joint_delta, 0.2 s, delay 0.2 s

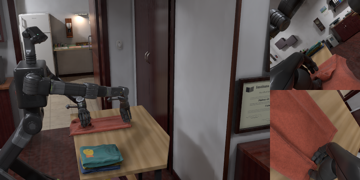R joints 78 -5 -99 34 89 -63 -57, 588 -3 29, 18 -49 -85, -2 87 -50, 23, tips 15 28 124, 21 67 126, 4 66 126, -12 66 122, -28 68 109. L joints 32 48 -72 111 117 -26 -80, 281 8 31, 1 -56 -83, -2 83 -56, 23, tips 15 -28 124, 21 -66 125, 4 -66 126, -13 -63 122, -28 -67 110. Torso joints 312. Base. Camera 206 -1824 834, 23 93 -30, 97 -25 -3

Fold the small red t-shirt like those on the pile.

R500498501497500499499502t500499500i500500500m500501500r500500500l500501500 L500501500501500500500501t500501501i500500500m500500500r500496500l500499500 B500500500
